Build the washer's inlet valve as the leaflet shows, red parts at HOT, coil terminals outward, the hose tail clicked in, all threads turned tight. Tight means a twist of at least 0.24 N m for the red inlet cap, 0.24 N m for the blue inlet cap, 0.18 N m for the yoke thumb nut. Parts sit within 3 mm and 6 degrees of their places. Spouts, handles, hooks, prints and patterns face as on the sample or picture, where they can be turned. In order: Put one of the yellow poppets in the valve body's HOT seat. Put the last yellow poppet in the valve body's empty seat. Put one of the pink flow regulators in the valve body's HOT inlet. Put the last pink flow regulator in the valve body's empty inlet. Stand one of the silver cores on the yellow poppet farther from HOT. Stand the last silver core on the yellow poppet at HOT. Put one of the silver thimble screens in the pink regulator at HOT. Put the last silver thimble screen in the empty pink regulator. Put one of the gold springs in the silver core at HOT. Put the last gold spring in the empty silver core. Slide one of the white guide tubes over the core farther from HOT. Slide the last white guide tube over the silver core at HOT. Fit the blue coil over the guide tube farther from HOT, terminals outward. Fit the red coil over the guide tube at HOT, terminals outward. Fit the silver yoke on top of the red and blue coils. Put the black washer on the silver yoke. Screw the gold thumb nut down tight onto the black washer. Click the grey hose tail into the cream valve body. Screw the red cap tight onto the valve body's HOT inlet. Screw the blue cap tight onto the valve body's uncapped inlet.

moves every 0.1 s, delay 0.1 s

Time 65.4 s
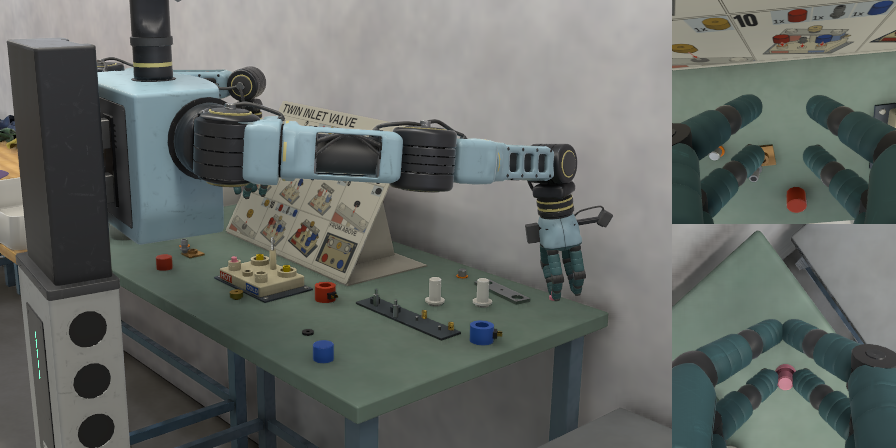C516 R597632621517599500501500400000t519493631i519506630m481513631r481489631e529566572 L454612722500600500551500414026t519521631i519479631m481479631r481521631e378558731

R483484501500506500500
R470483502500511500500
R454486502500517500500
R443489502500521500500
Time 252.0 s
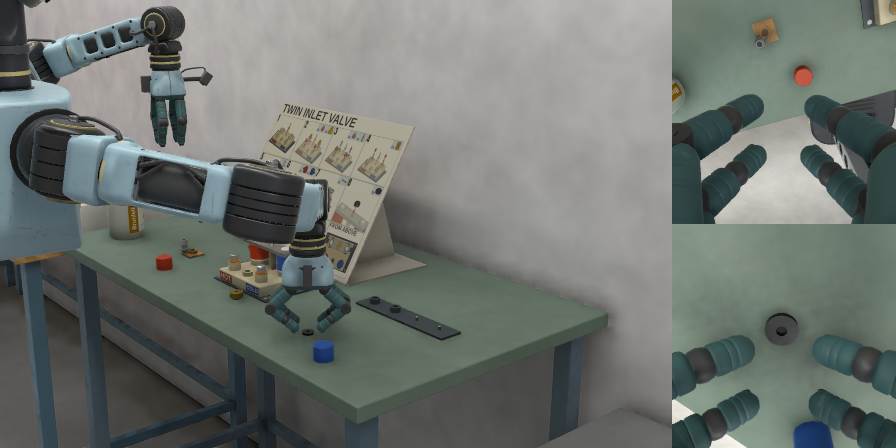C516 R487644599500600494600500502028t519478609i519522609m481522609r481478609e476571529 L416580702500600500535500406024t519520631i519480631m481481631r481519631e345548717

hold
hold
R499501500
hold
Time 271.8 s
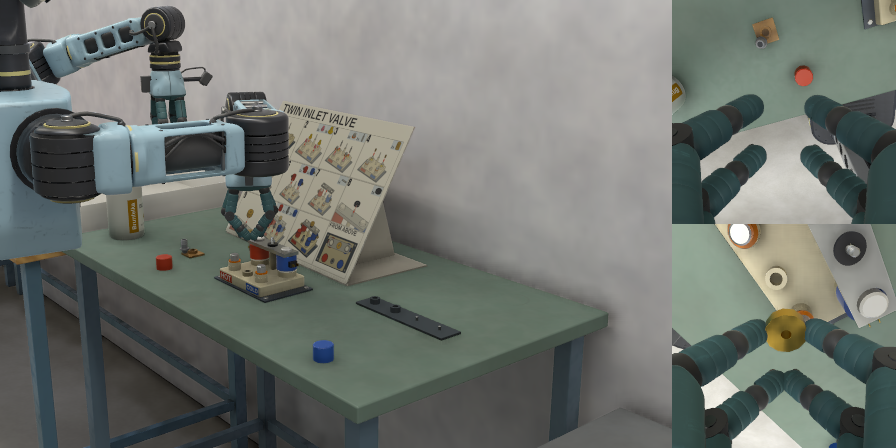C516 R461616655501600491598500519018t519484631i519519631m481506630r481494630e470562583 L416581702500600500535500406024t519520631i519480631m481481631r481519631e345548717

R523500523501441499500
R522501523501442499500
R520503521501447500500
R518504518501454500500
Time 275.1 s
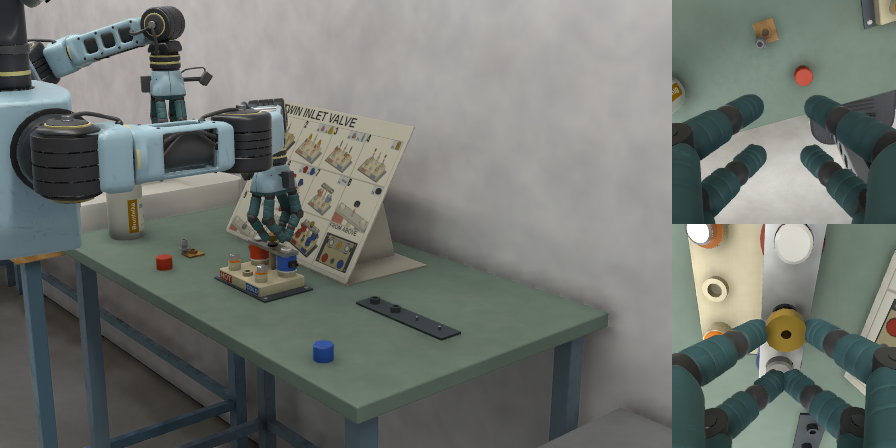C516 R472621666506600494578499563018t519484631i519519631m481506630r481494630e463563593 L416581702500600500535500406024t519520631i519480631m481481631r481519631e345548717

R489501497500574499500
R489501500500574499500
R489500502500574500500
R490500504500574500500
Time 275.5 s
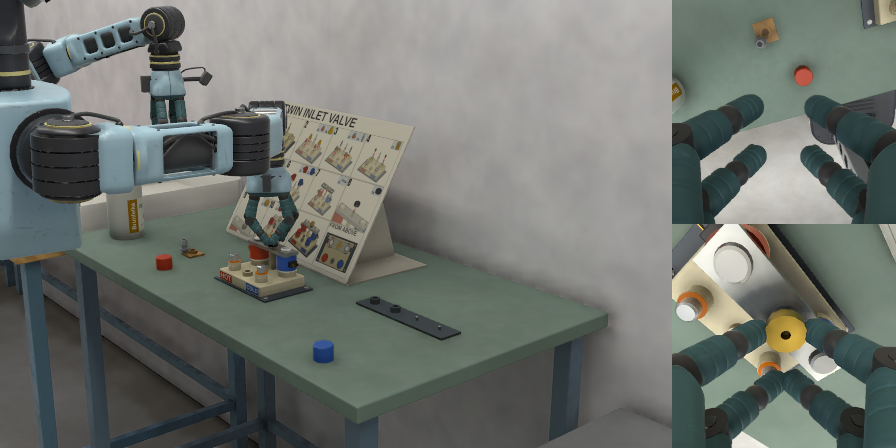C516 R468621665500600491599498487018t518484631i519518631m481506630r481494630e462564594 L416580702500600500535500406024t519520631i519480631m481481631r481519631e345548717

R491500505500574500500
R493500507500574500500
R495500508500574500500
R497501508500574500500
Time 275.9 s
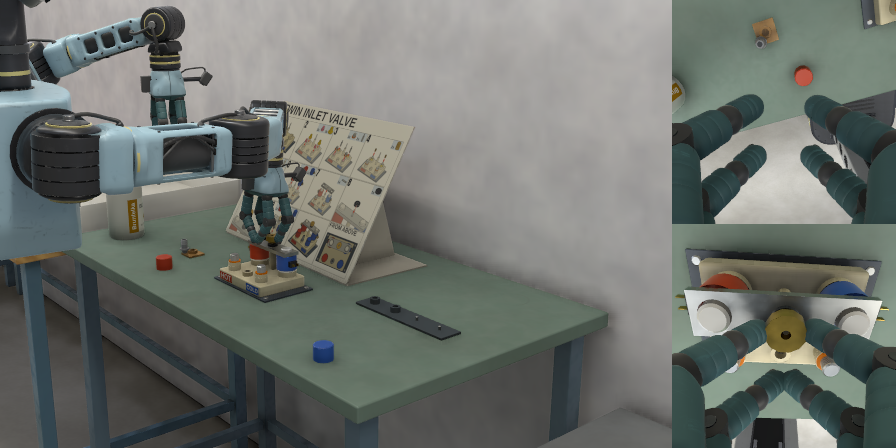C516 R465621667494600494559499420018t518484631i519518631m481506630r481494630e462565594 L416581702500600500535500406024t519520631i519480631m481481631r481519631e345548717

R499501509500574500500
R501500509500574500500
R503500508500574500500
R505500507500574500500
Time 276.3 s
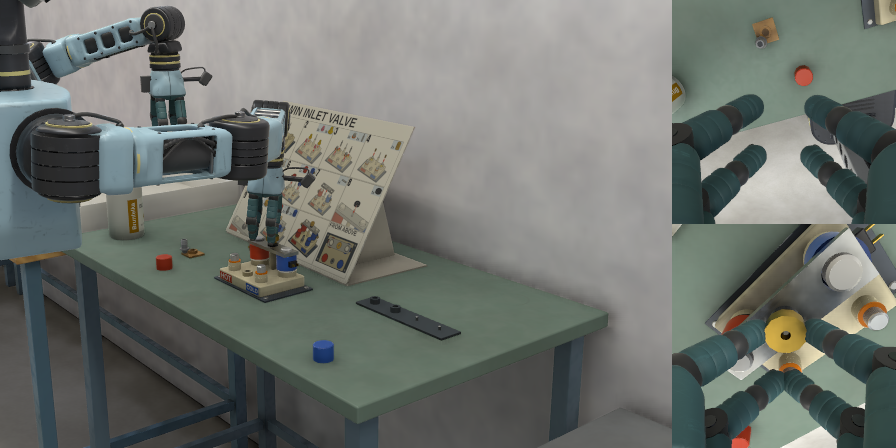C516 R465622671492600500483499402018t518484631i519518631m481506630r481494630e462565594 L416581702500600500535500406024t519520631i519480631m481481631r481519631e345548717

R507500506500574500500
R508500504500574500500
R509500502500574500500
R510500500500574500500
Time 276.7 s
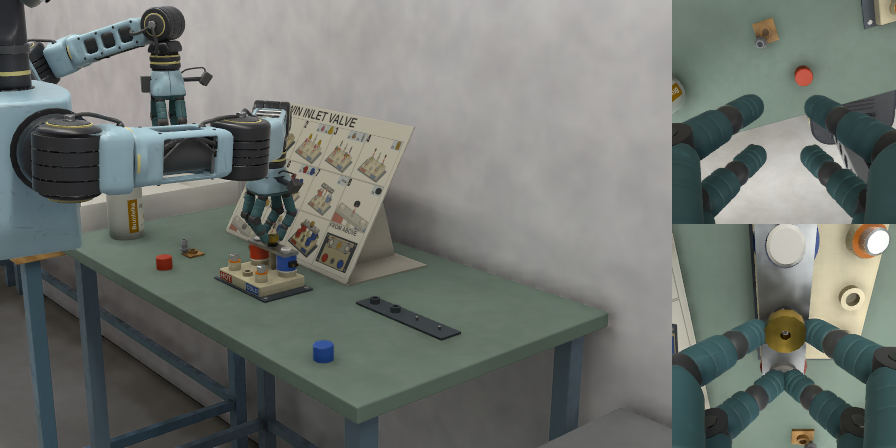C516 R467622673494600506417499445018t518484631i519518631m481506630r481494630e462565593 L416581702500600500535500406024t519520631i519480631m481481631r481519631e345548717

R510500498500574500500
R510500496500574500500
R509500494500574499500
R508500492500574499500
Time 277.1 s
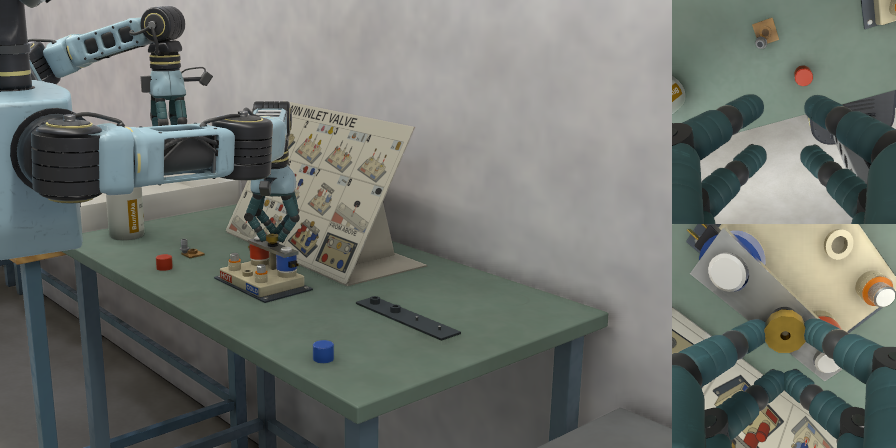C516 R470622674500600508402498522018t518484631i519518631m481506630r481494630e463565593 L416581702500600500535500406024t519520631i519480631m481481631r481519631e345548717

R507500491500572499500
R505500491501563500500
R503500492501550500500
R501500494500532500500
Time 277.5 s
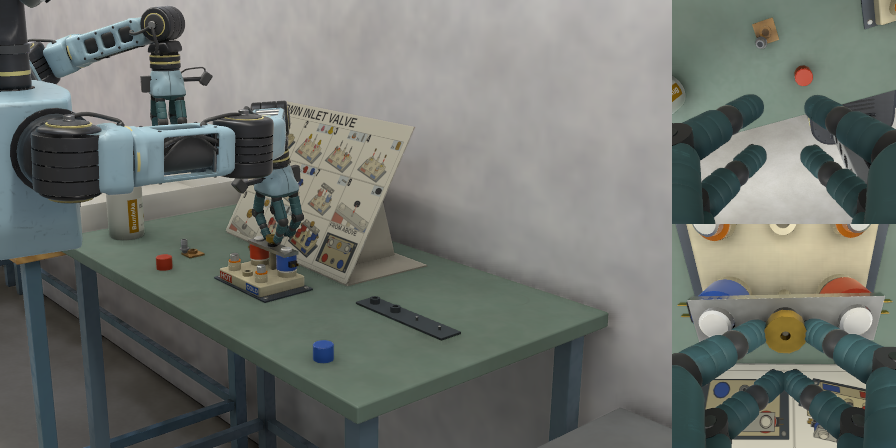C516 R473622672506600506446499584018t518484631i519518631m481506630r481494630e463564592 L416581702500600500535500406024t519520631i519480631m481481631r481519631e345548717

R500500496500517500500
hold
hold
hold
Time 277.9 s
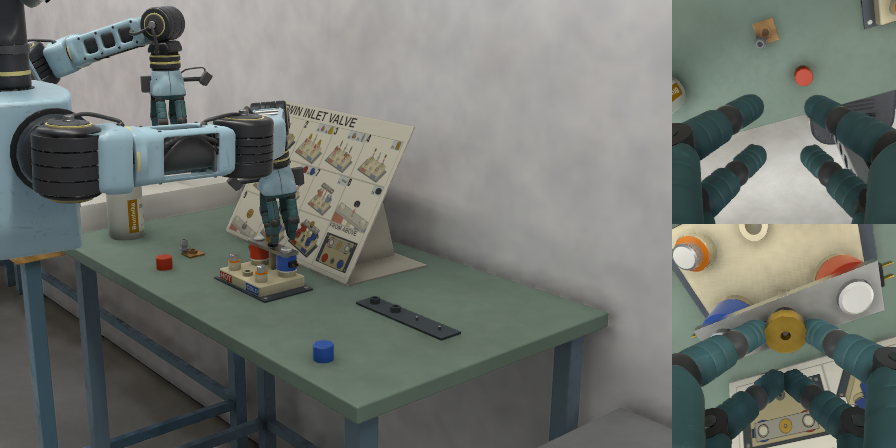C516 R473622671508600504471499596018t518484631i519518631m481506630r481494630e464564592 L416581702500600500535500406024t519520631i519480631m481481631r481519631e345548717

hold
Rt500506498i500489496m500492496r500508496
R500499499t500502499i500496499m500497499r500503499
Rt500499500i500501500m500501500r500499500
R499499499500499500500t500497500i500503500m500503500r500497500
R499497500499490499500t500495500i500505500m500505500r500495500
R498496503499477499500t500491500i500509500m500514500r500486500
R496496505499460499500t500494500i500505500m500514501r500486501
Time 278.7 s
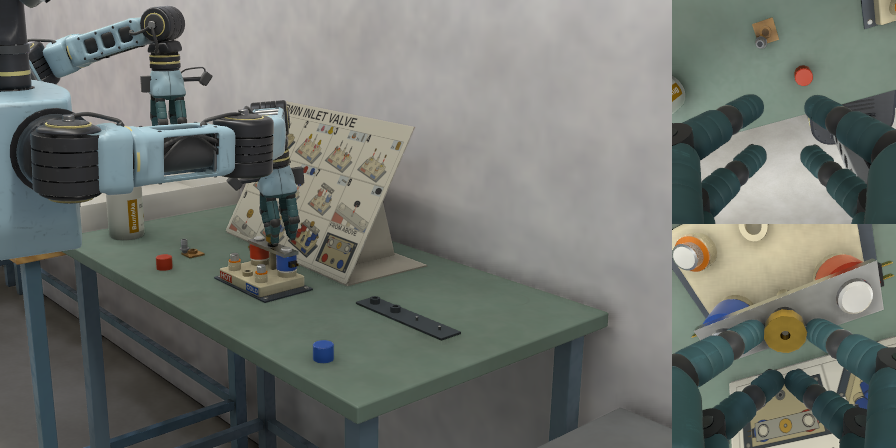C516 R473621671508600504469499595024t518481631i519521631m481509630r481492630e463564592 L416581702500600500535500406024t519520631i519480631m481481631r481519631e345548717

R495497506500446500500t500499500i500499500
R493498505500437500500i500497500m500506500
R492499504500432500500r500497500
R490499503500430500500
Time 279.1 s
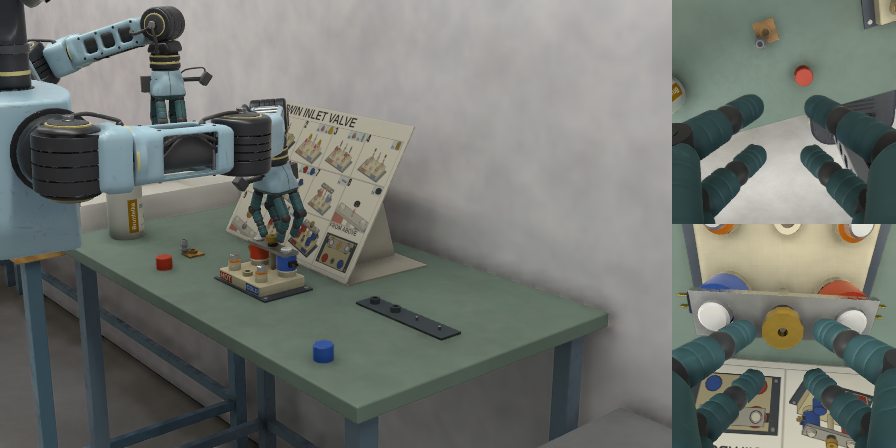C516 R472621673506600506427500568032t518476631i519524631m481522631r481479631e463564593 L416581702500600500535500406024t519520631i519480631m481481631r481519631e345548717

R490499502501430500500
R489499499501430500500
R489500497501430500500
R490500495500429500500
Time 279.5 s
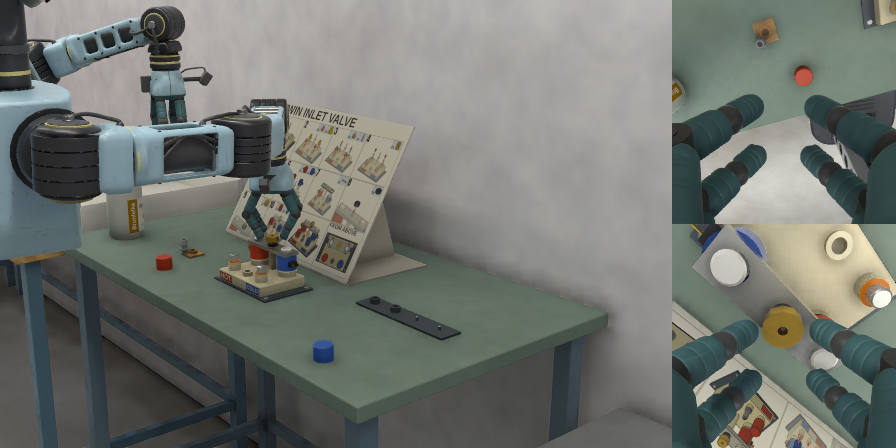C516 R469620674500600508400500499030t518477631i519523631m481523631r481477631e463564593 L416581702500600500535500406024t519520631i519480631m481481631r481519631e345548717

R491500493500429500500
R492499492500429501500
R493499491500430501500
R495499489500430501500
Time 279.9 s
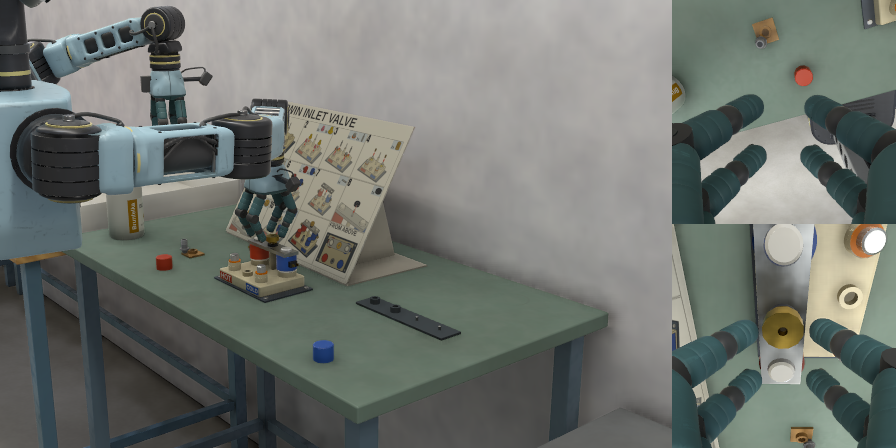C516 R466621673494600506430500429030t518477631i519523631m481523631r481477631e463565593 L416581702500600500535500406024t519520631i519480631m481481631r481519631e345548717

R496500489501430500500
R499500488501430500500
R501499488501430500500
R503499488500429500500
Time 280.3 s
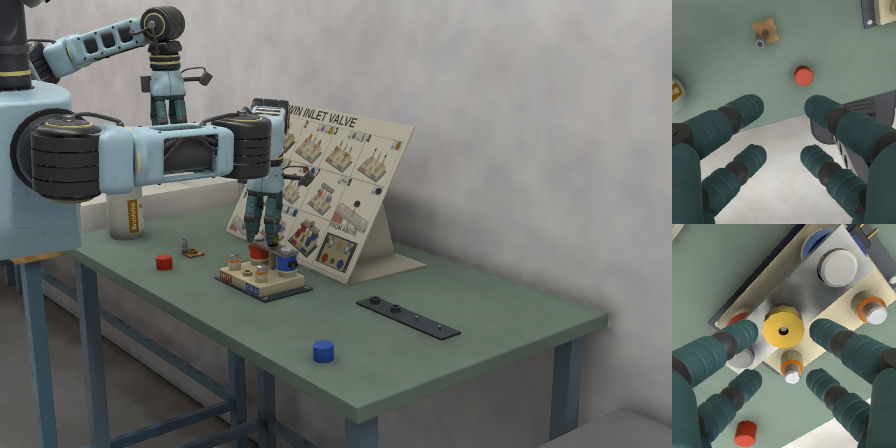C516 R464621670491600501489500401030t518477631i519523631m481523631r481477631e463565593 L416581702500600500535500406024t519520631i519480631m481481631r481519631e345548717

R504499489500429500500
R506499491500429500500
R507499492500430500500
R508499494500430500500
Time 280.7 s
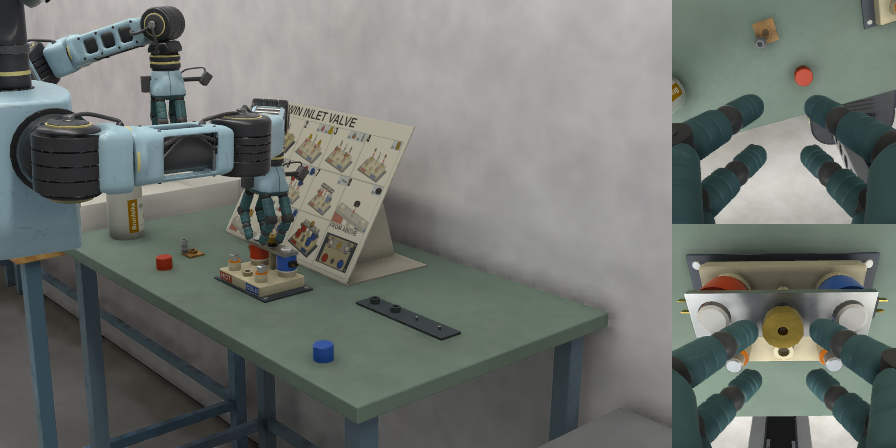C516 R466621666494600494569500428030t518477631i519523631m481523631r481477631e463564593 L416581702500600500535500406024t519520631i519480631m481481631r481519631e345548717

R509500495500430500500
R510500497500430501500
R510500499500430501500
R510499501500429500500
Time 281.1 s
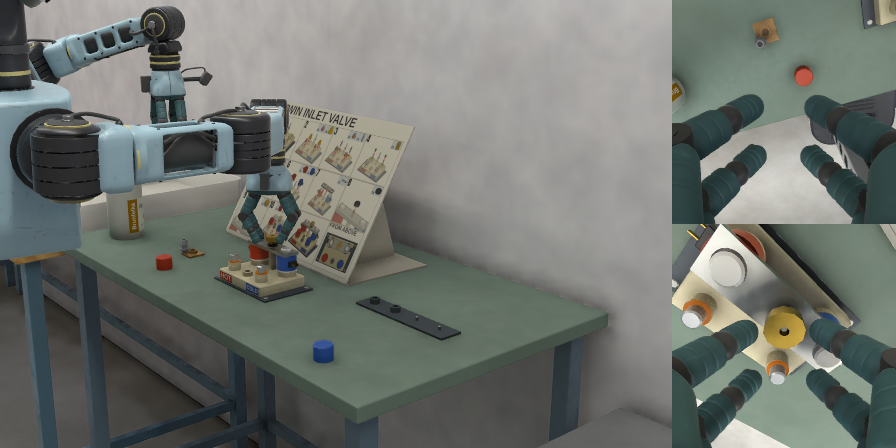C516 R469621665500600491600500496030t518477631i519523631m481523631r481477631e462563593 L416581702500600500535500406024t519520631i519480631m481481631r481519631e345548717

R509499503500429500500
R508499505500429500500
R506499506500432500500
R504500506500441500500
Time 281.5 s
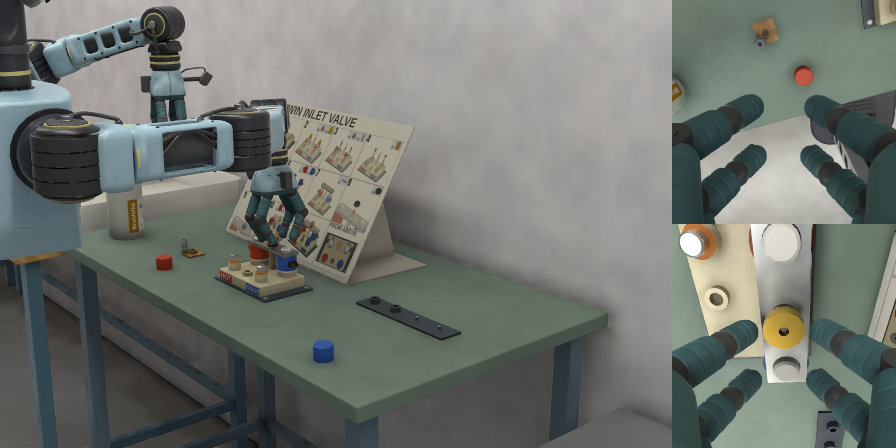C516 R472621666506600493574500567030t518477631i519523631m481523631r481477631e462562593 L416581702500600500535500406024t519520631i519480631m481481631r481519631e345548717

R503501505500453500500
R501501502500469500500
hold
hold
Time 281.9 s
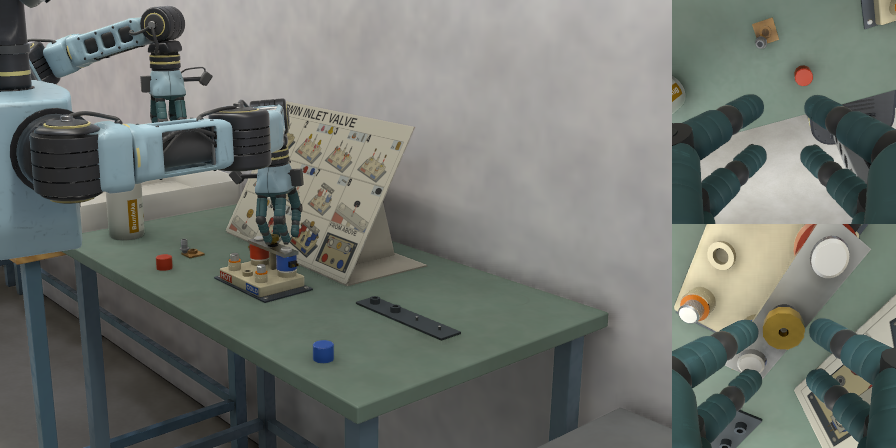C516 R473621668508600497530501595030t518477631i519523631m481523631r481477631e462562593 L416581702500600500535500406024t519520631i519480631m481481631r481519631e345548717

R500499499
hold
hold
Rt500505500i500495500m500495500r500505500
R499500498
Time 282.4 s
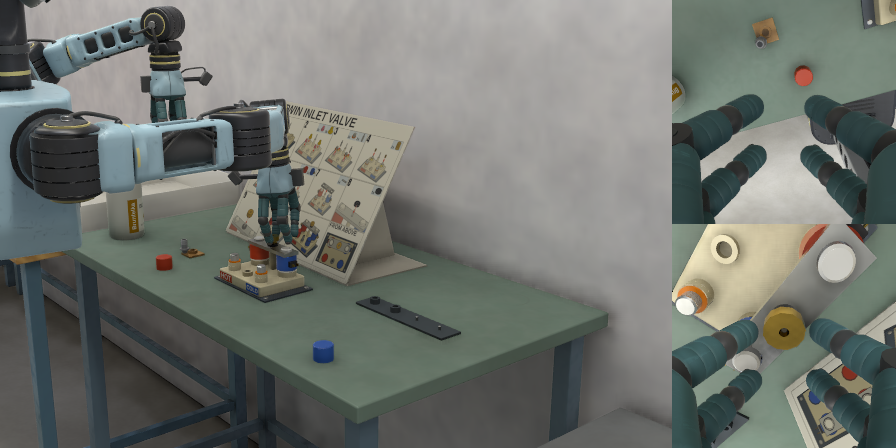C516 R473621669508600498521501598030t518477631i519523631m481523631r481477631e462562593 L416581702500600500535500406024t519520631i519480631m481481631r481519631e345548717

Rt500505500i500495500r500505500
Ri500495500m500495500r500505500
R500500499t500499500i500499500m500496500r500505500
Rm500496500r500505500
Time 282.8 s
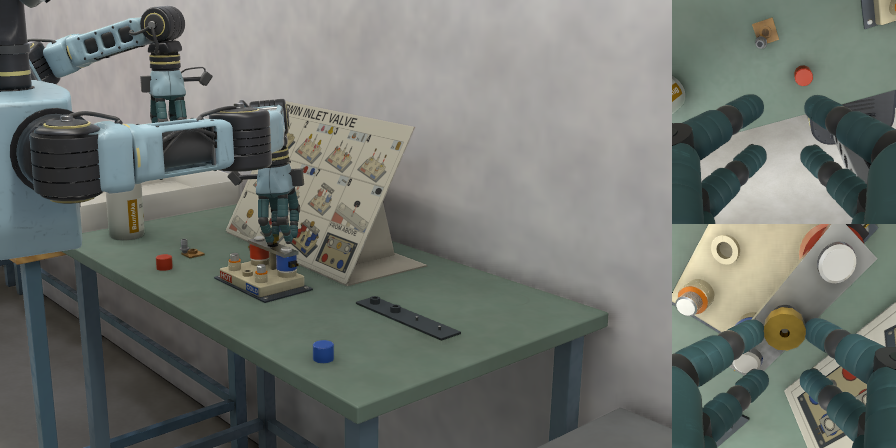C516 R473621668509600498521500598022t518481631i519520632m481518631r481482631e462562593 L416581702500600500535500406024t519520631i519480631m481481631r481519631e345548717

Ri500500499m500496500r500505500
Rm500496500r500505500
Rm500496500r500505500
Rm500496500r500505500
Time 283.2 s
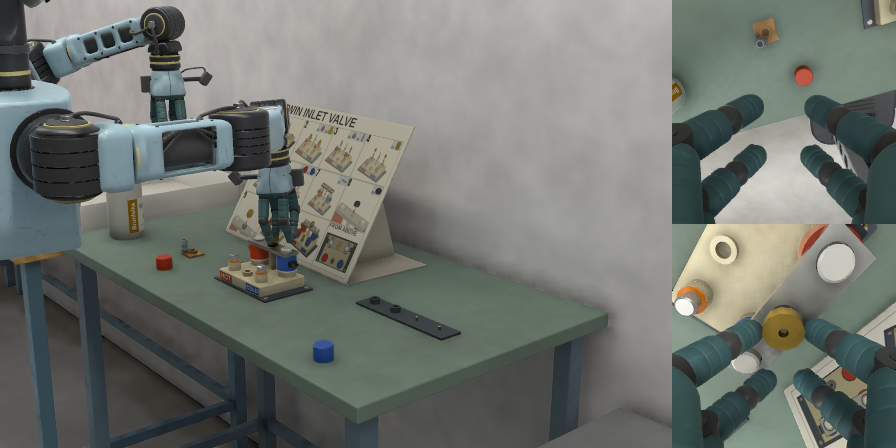C516 R473621669508600498521501598024t518480631i519520631m481513631r481488631e462562593 L416581702500600500535500406024t519520631i519480631m481481631r481519631e345548717

Rm500496500r500505500
R499500498501502500500m500496500r500505500
R499500497501511500500m500496500
R498500495500523500500m500495500
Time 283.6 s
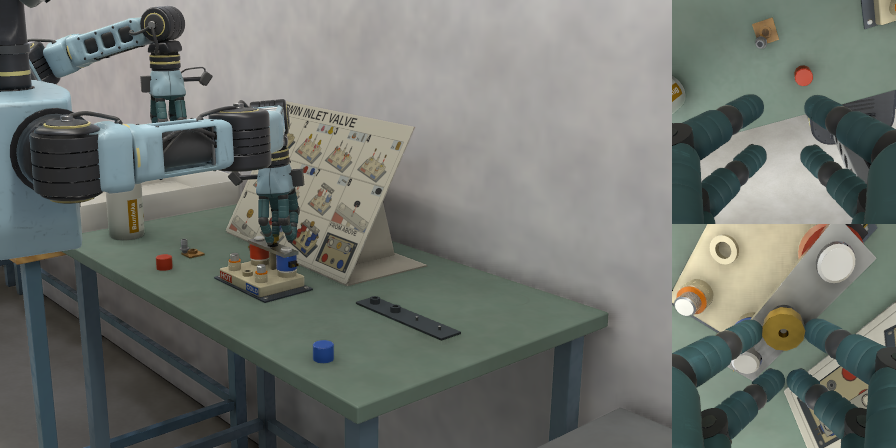C516 R473621669508600498522500598024t518480631i519520631m481509631r481493631e462562593 L416581702500600500535500406024t519520631i519480631m481481631r481519631e345548717

R497499493500540500500t500504499i500496499m500496498r500505498
R495499491500554500500t500509497i500487496m500488494r500513493
R493499491500563500500t500514495i500480492m500481489r500520488
R492499491500568500500t500514495i500480492m500480489r500521488
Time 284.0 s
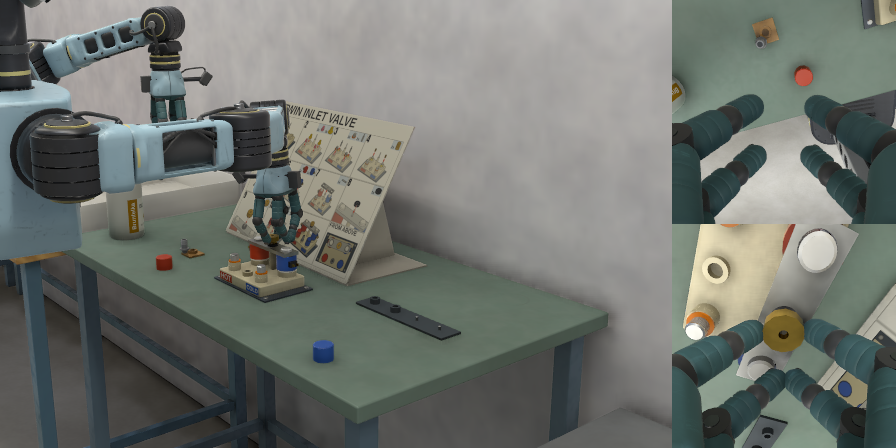C516 R473621667507600495554500584020t518482631i519518630m481507631r481495631e463562593 L416581702500600500535500406024t519520631i519480631m481481631r481519631e345548717

R491499493500570500500
R490499495500570500500i500480492
R489499497499571500500t501512496
R489499499499571500500
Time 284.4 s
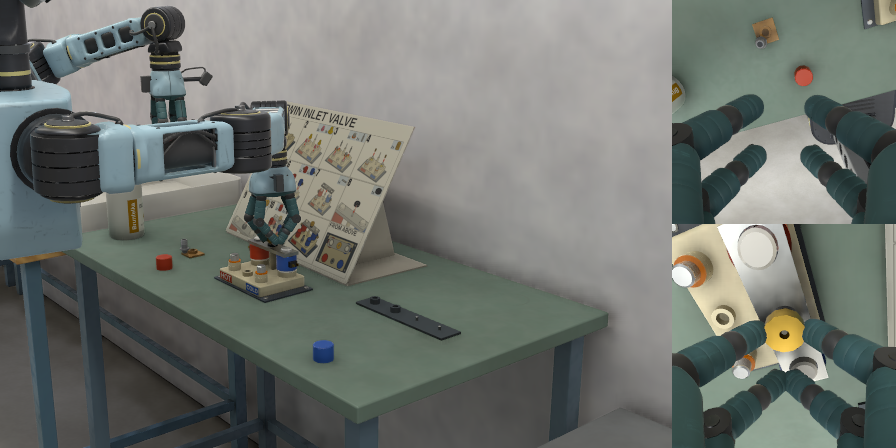C516 R470621665502600492597500524018t518483630i519517630m481506630r481496630e463563593 L416581702500600500535500406024t519520631i519480631m481481631r481519631e345548717

R489499501500571500500
R490499502500570499500
R491499504500570499500
R492499506500571500500
